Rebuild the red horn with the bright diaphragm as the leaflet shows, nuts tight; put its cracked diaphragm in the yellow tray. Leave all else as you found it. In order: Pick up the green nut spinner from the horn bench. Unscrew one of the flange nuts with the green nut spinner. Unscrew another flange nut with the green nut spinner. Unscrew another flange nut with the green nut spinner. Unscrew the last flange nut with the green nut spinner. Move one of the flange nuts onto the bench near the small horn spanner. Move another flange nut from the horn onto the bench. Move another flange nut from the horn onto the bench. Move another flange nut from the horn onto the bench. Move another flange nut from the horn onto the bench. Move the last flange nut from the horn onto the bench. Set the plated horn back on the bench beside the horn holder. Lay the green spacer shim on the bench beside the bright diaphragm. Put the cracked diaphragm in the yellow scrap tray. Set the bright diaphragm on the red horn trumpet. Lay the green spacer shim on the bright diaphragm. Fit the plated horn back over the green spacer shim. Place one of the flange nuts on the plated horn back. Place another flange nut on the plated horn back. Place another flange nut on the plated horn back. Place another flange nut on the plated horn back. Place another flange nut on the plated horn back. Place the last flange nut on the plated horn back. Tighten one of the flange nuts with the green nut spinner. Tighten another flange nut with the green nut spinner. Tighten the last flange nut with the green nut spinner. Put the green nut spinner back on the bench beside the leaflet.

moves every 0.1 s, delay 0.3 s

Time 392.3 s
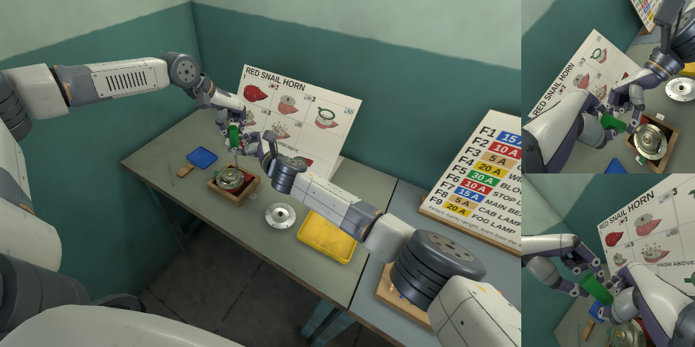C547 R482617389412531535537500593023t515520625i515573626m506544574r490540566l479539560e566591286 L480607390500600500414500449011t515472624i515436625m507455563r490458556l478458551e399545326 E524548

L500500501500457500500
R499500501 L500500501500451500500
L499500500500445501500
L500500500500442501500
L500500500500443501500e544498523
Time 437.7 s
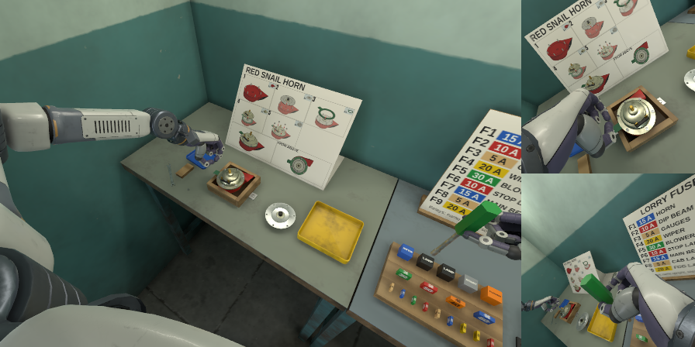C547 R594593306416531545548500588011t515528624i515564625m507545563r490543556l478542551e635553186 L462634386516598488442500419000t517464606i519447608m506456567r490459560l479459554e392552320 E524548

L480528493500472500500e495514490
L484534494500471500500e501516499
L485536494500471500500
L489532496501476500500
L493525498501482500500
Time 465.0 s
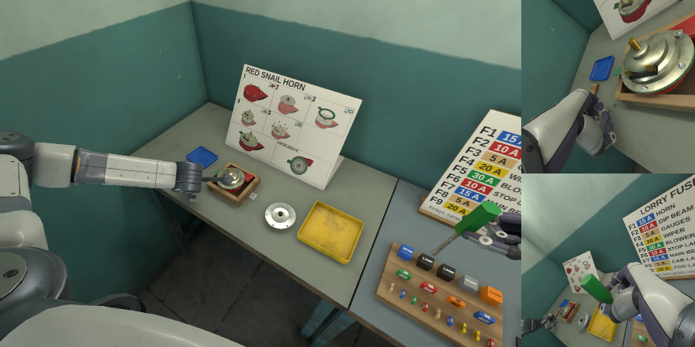C548 R594593306416531545548500588011t515528624i515564625m507545563r490543556l478542551e635553186 L445657372480598496520500402000t518464606i519447608m507456566r490459559l478459554e393566319 E524548

hold
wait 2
Lt500498499i500502499
Lt500499500i500501500
Lt500502500i500498500
Lt500505501i499495500
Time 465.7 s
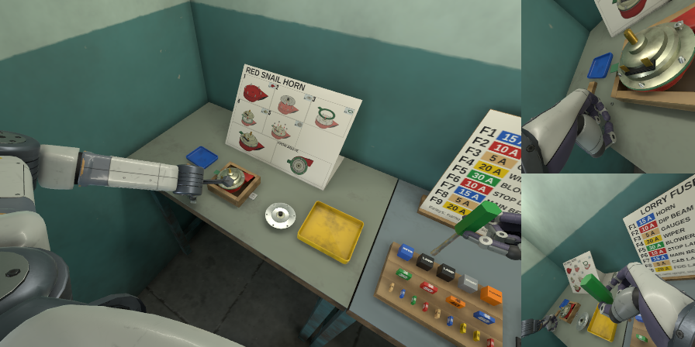C548 R594593306416531545548500588011t515528624i515564625m507545563r490543556l478542551e635553186 L445659371480598496520500402000t518464606i519447608m507456566r490459559l478459554e394567319 E524548

Lt500505500i499494500
Lt500501500i499494500m500500502r500500502l500501502
Lr500500503l500501504
Lm500500506r500500504
Lm500500506l501501503
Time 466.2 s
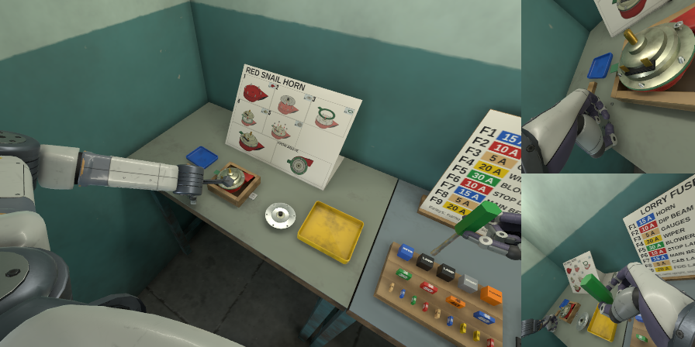C548 R594593306416531545548500588011t515528624i515564625m507545563r490543556l478542551e635553186 L445659371480598496520500402004t517468607i518442608m507456566r490459559l478459554e394567319 E524548

Lm500500502r500500502l501501502
Lm500500502r500500502
Ll500500501
L500499500r500501501
L500497500r500501501
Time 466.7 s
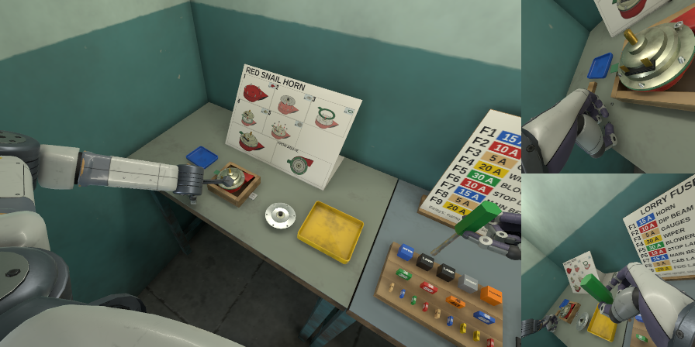C548 R594593306416531545548500588011t515528624i515564625m507545563r490543556l478542551e635553186 L445659371480598496520500402005t517467607i518439608m507456572r490459564l479461559e394567319 E524548

L501492500
L503486501
L506478502500501500500
L509470502500502500500
L513464502500502500500e497487501
L516460503500503500500e500487503
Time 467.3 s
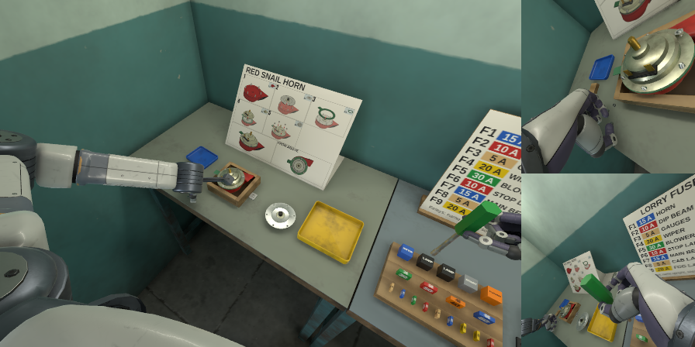C548 R594593306416531545548500588011t515528624i515564625m507545563r490543556l478542551e635553186 L445655372480598496520500402005t517467607i518438608m507456574r490460566l479461559e394566319 E524548

L521463505500503500500e505490507
L527470506500503500500
L536479508500503500500
L545489511499503500500
L551498512499503500500
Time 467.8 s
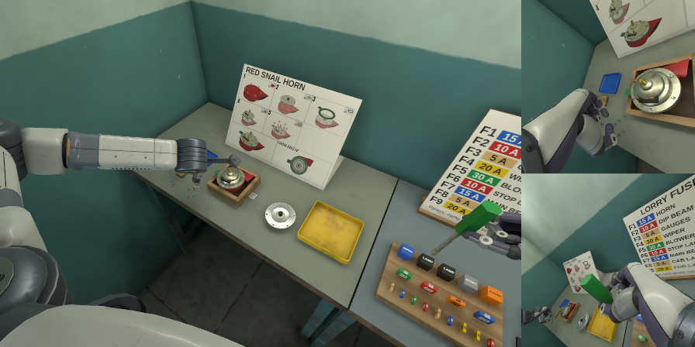C547 R594592306416531545548500588011t515528624i515564625m507545563r490543556l478542551e635553186 L452637373480598497516500401005t517467607i518438608m507456574r490460566l479461559e393561320 E524548

L551505512500503500500
L544511509501503500500e539508520
L531517507501503500500
L519518504500502500500
L509515502
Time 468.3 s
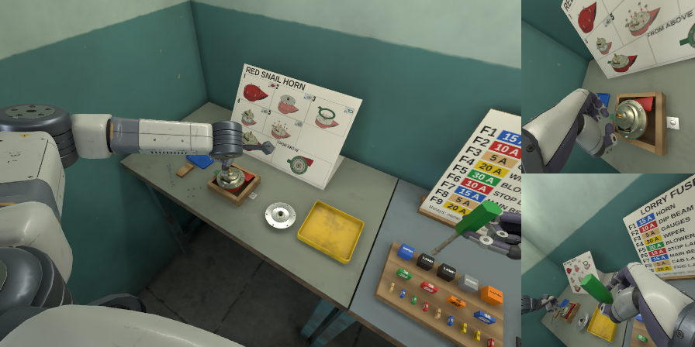C548 R594592306416531545548500588011t515528624i515564625m507545563r490543556l478542551e634553186 L475632379480598497511500401005t517467607i518438608m507456574r490460566l479461559e409564331 E524548

L503509501
hold
hold
hold
hold
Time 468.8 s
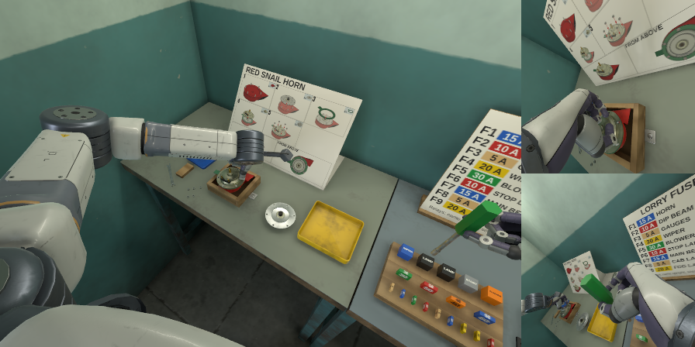C548 R594593306416531545548500588011t515528624i515564625m507545563r490543556l478542551e635553186 L485640381479598498508500400005t517467607i518438608m507456574r490460566l479461559e419567335 E524548

L501506501
L502512502
L502514501
L501512500
L500508500
L500505500
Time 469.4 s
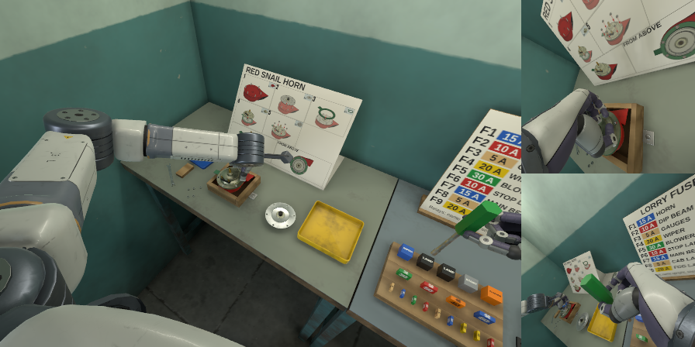C548 R594592306416531545548500588011t515528624i515564625m507545563r490543556l478542551e635553186 L485642381479598498508500400005t517467607i518438608m507456574r490460566l479461559e420568335 E524548

hold
L500501500
hold
hold
Lt500495500i501505500
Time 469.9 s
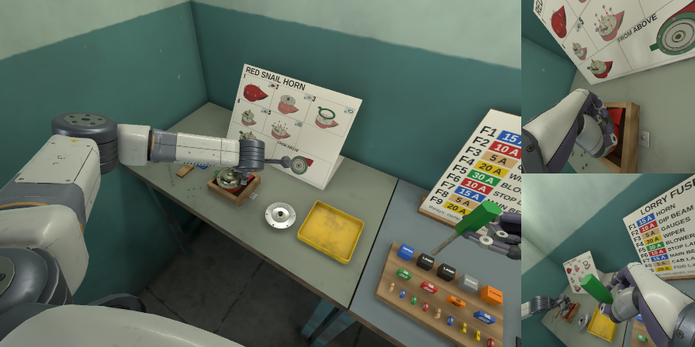C548 R594592306416531545548500588011t515528624i515564625m507545563r490543556l478542551e635553186 L485646381479598498508500400005t517467607i518438608m507456574r490460566l479461559e421570335 E524548

hold
Li500505500
Lt500503499i500505500
Lt500503499i500505500
Li500503500
Lt500498499i500501499r500500499l500500499
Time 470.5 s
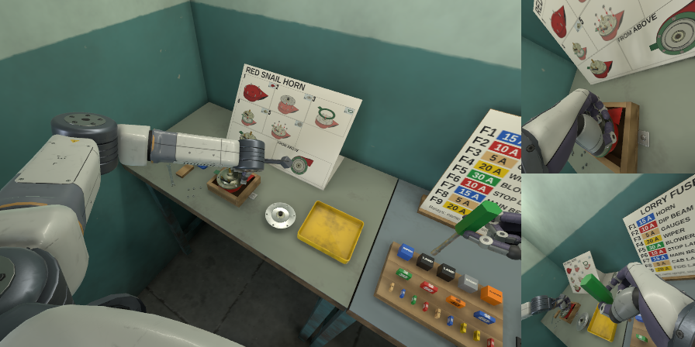C547 R594592306416531545548500588011t515528624i515564625m507545563r490543556l478542551e635553186 L485646381479598498508500400000t517464607i519444608m507456574r490460566l479461559e421570335 E524548

L500500499t500496500i500502499m499500501r499500500l501500500
Lt500496501i500502500
Lt501500500i500501500
Lt501498498i501503498m500500497r500500498l500500498
Lr500500497
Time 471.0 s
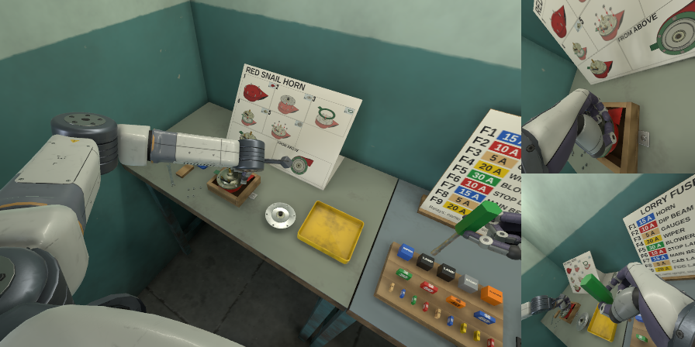C548 R594593306416531545548500588011t515528624i515564625m507545563r490543556l478542551e635553186 L485646381479598498508500400000t517465606i519447608m506457574r490460565l479461559e421570335 E524548

Lt500496499i501505498m500500497l500500497
Li500504498m500500497r500500497
Lm500500497r500500497l501499498
Lt500496498m500500497l501499498
hold
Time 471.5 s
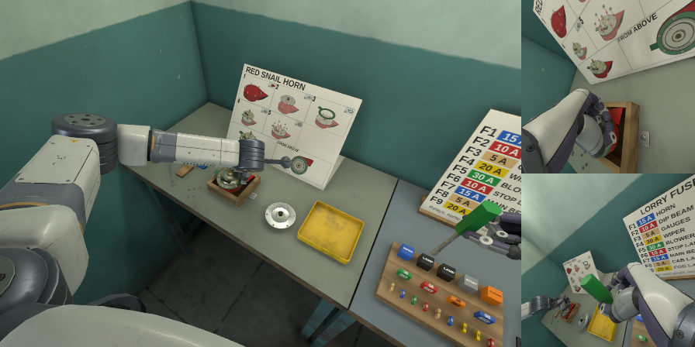C548 R594593306416531545548500588011t515528624i515564625m507545563r490543556l478542551e635553186 L485646381479598498508500400000t518465606i519447608m506456571r490460563l479461557e421570335 E524548

Lm500499498r500499499l500499498
L500499500
L500498500
L500496500r500499499
L499494500
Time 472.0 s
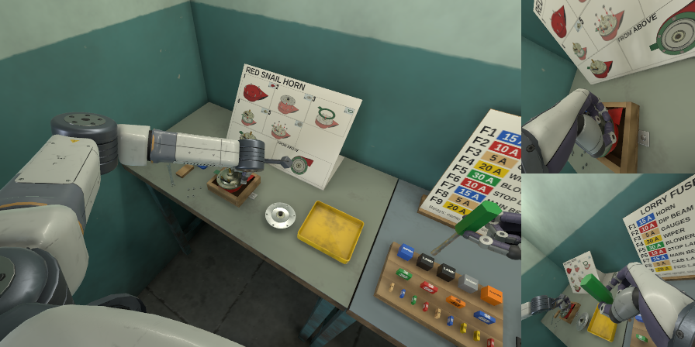C548 R594593306416531545548500588011t515528624i515564625m507545563r490543556l478542551e635553186 L485646381479598498508500400000t517465607i519447608m506456567r490460560l479459554e421570335 E524548

L499492500
L498491500
L495484499
L488477497500499500500
L475476494500497500500e477484493
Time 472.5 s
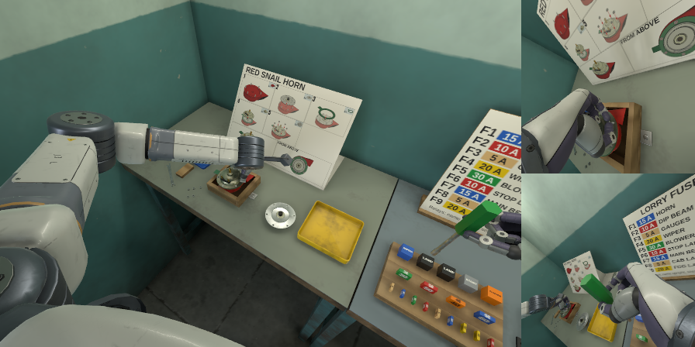C548 R594592306416531545548500588011t515528624i515564625m507545563r490543556l478542551e635553186 L485643381479598498508500400000t517465607i519447608m506455567r490459559l479459553e420570335 E524548

L463481491500496500500
L453490489500497500500
L448500488500497500500
L452513489500496500500
L462524491499496500500
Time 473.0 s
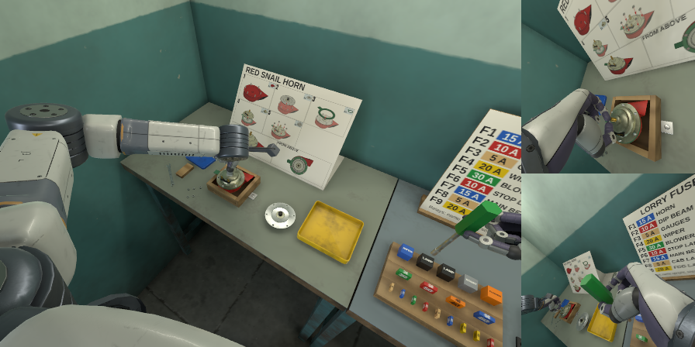C548 R594593306416531545548500588011t515528624i515564625m507545563r490543556l478542551e634553186 L473634378480598498512500401000t517465607i519447608m506455567r490459559l479459553e410564332 E524548

L473534494499497501500
L480540496500497501500e497508496
L485539497500497500500
L489533497
L493523498500499500500
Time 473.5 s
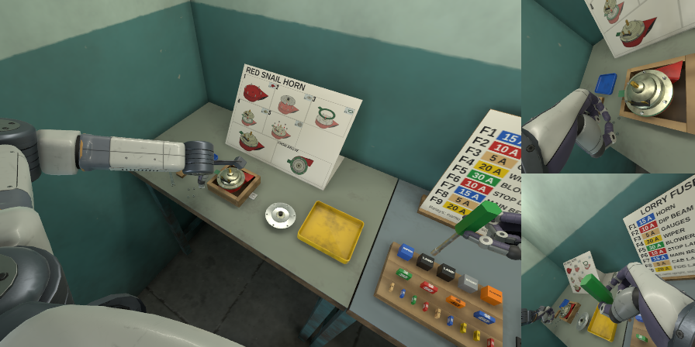C547 R594593306416531545548500588011t515528624i515564625m507545563r490543556l478542551e635553186 L453644374479598496518500402000t517465607i519447608m506455567r490459559l479459553e396563322 E524548

L497515499501499500500
L499509500
L500505500
hold
L500501500
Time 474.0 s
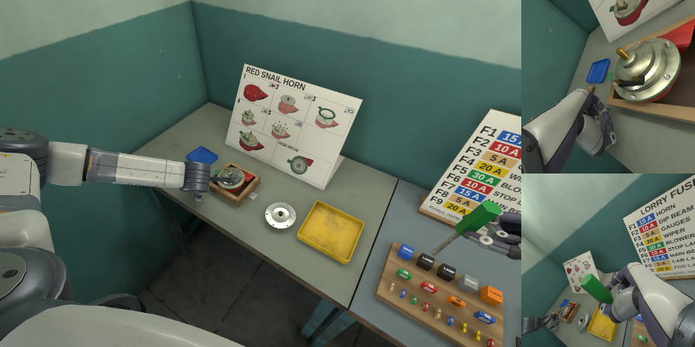C548 R594592306416531545548500588011t515528624i515564625m507545563r490543556l478542551e635553186 L449657373480598496521500402000t517465607i519447608m506455567r490459559l479459553e397568321 E524548

hold
hold
Lt500497499i500503499
Lt500499500i500501500
Lt500501500i500499500
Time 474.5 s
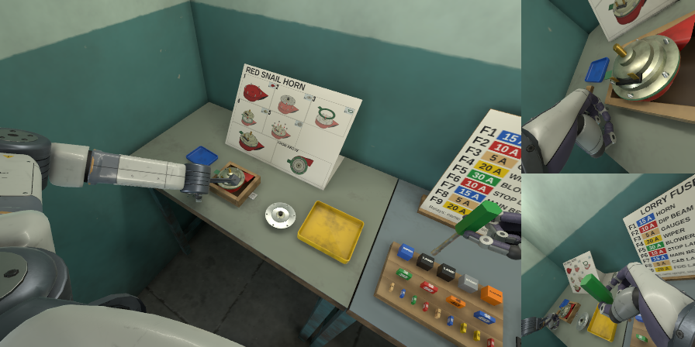C547 R594592306416531545548500588011t515528624i515564625m507545563r490543556l478542551e635553186 L449658373480598496521500402000t517465607i519447608m506455567r490459559l479459553e397568322 E524548

Lt500504500i500496500
Lt500506501i499494500
Lt500502500i499491500m500500502r500500502l500500502
Li498492500m500499503r500500503l500500503
L500500500t500498499i499496500m500499504r500500504l500502505
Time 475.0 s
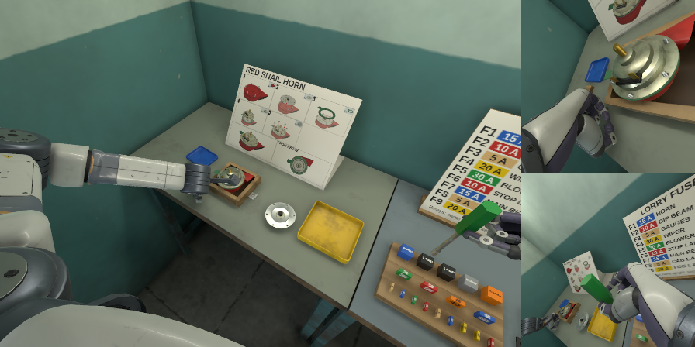C548 R594592306416531545548500588011t515528624i515564625m507545563r490543556l478542551e635553186 L449659373480598496521500402002t517467607i519445608m506455567r490459559l479459553e397568322 E524548

Li500499500m500500502
Li500501500m500500502r500500502l501501503
Lm500500502r500500502
hold
Li500501500m500500502r500501501
L500498500r500501501
